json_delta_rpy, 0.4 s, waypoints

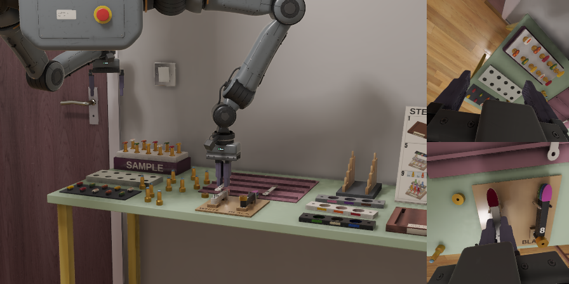R 40 -400 63, 0 0 -100, -43 -90 0, 12. L 533 -44 283, 0 0 -100, 0 -100 0, 94. Base. Camera -1977 -113 582, 97 -12 -19, -13 -99 0

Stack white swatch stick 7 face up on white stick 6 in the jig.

{"right": {"position": {"x": -5.8, "y": 7.8, "z": -7.4}, "rotation": {"roll": -0.1, "pitch": 0.0, "yaw": -4.6}, "grip": 0.08}, "left": {"position": {"x": 0.3, "y": -0.3, "z": 0.1}}, "base": {"forward": -0.1, "left": 0.0, "turn_left": 0.0}}
